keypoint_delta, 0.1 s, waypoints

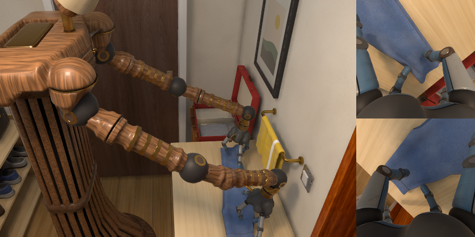R 322 1231 902, -31 95 -2, 95 31 3, 50, tips 0 -35 179, 146 0 158, 0 35 178, -146 0 157. L 317 1230 1373, -20 98 -1, -98 -20 -4, 50, tips 0 35 179, 146 0 157, 0 -35 179, -146 0 157. Base. Camera 1341, 0 58 81, 100 1 0

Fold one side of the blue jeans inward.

R502497500499502500509502500t500500500i500500500m500500500r500500500 L502498500508502500500498500t500501500i500500500m500499500r500500500 B500500500
